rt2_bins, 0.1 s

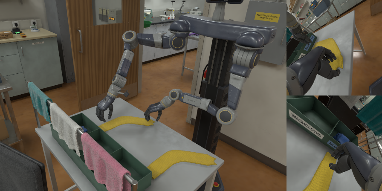R 557 -315 78, -2 0 -100, 100 0 -2, 22, tips 15 28 124, 21 65 126, 4 65 126, -13 66 122, -28 68 109. L 295 -179 34, 4 -5 -100, -56 83 -7, 38, tips 15 -21 125, 21 -73 125, 4 -74 125, -13 -74 122, -28 -76 109. Base. Camera 1141 589 794, -62 -63 -46, -73 68 4

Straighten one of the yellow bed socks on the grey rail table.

0 128 128 128 128 128 128 196 128 128 128 128 128 128 128 128 128 128 128 128 128 128 128 131 126 127 128 128 128 155 128 128 128 128 128 128 128 128 128 128 128 128 128 128 128 128 128 128
